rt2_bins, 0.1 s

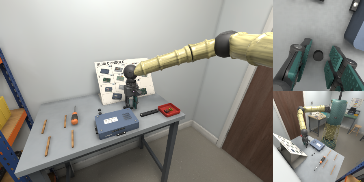R 790 -407 21, 0 -1 -100, 43 91 -1, 35. Base. Camera 329 110 472, 57 -70 -44, -77 -63 1

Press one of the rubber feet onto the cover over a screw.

0 128 128 128 128 128 128 176 128 128 128
